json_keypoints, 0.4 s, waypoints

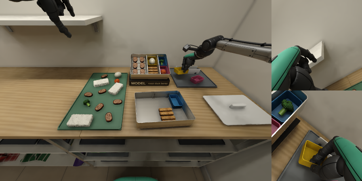R 700 -330 87, 0 1 -100, 100 1 0, 0, tips 14 39 125, 23 51 126, 6 54 125, -10 40 60, -22 40 54. L 535 219 362, 58 -1 -82, -82 0 -58, 48, tips 15 -4 124, 15 -90 125, 6 -44 74, -10 -40 66, -22 -39 59. Base. Head 0 34. Camera 153 -1 400, 74 -1 -67, -1 -100 0
{"right": {"points": [699.7, -330.8, 206.5, 690.1, -329.9, 86.5, 710.1, -329.7, 86.5], "thumb": [14.5, 38.9, 124.6], "index": [23.0, 50.7, 125.7], "middle": [5.8, 54.2, 124.7], "ring": [-10.0, 40.3, 59.9], "little": [-21.5, 40.3, 54.3]}, "left": {"points": [465.8, 219.9, 460.3, 507.0, 218.9, 342.6, 562.7, 219.2, 381.8], "thumb": [14.9, -3.6, 124.4], "index": [14.8, -90.0, 125.4], "middle": [6.3, -43.5, 74.2], "ring": [-9.9, -39.9, 65.9], "little": [-21.5, -39.4, 59.2]}, "base": [0.0, 0.0, 0.000], "head": [-0.006, 0.591]}

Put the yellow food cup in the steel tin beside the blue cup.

{"right": {"points": [698.2, -329.5, 266.3, 688.9, -328.1, 146.3, 708.7, -330.9, 146.4], "thumb": [16.3, 45.8, 122.7], "index": [23.0, 51.7, 124.7], "middle": [5.7, 52.1, 123.7], "ring": [-10.1, 41.1, 59.3], "little": [-21.4, 41.0, 53.7]}, "left": {"points": [465.8, 219.7, 459.9, 506.8, 218.7, 342.1, 562.8, 219.0, 381.5], "thumb": [15.0, -3.4, 124.4], "index": [14.9, -90.1, 125.4], "middle": [6.3, -43.5, 74.3], "ring": [-10.0, -40.3, 65.8], "little": [-21.1, -39.5, 58.8]}, "base": [-0.1, 0.1, 0.000], "head": [-0.005, 0.590]}
